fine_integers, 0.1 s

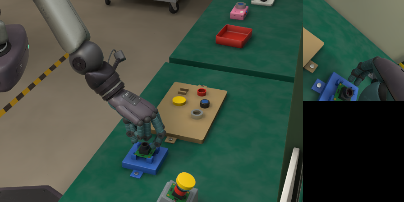R 480 -300 860, 6 -7 -100, 89 -44 8, 36, tips 15 21 124, 24 72 125, 7 72 125, -10 40 66, -22 39 60. Camera 471 -1248 1577, 2 84 -54, 100 -5 -3
47963,-30000,86041,25926,16128,247,3635,1502,2090,12422,2371,7225,12501,664,7225,12516,-963,3987,6598,-2175,3925,5960

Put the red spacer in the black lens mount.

49034,-28278,87067,25637,16668,309,3672,1511,2100,12423,2368,7232,12500,667,7217,12520,-961,3969,6589,-2162,3928,5985
